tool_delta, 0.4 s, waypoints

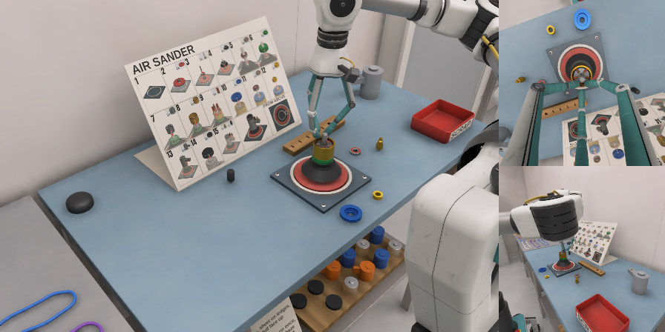R 154 579 857, -2 100 -4, -100 -2 9, 12, tips 0 -12 199, 11 6 200, -11 6 199. Base. Camera 705, -1 62 79, 100 1 0

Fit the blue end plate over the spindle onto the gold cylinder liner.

R531486460501499519540t500477501i519511500m481512500
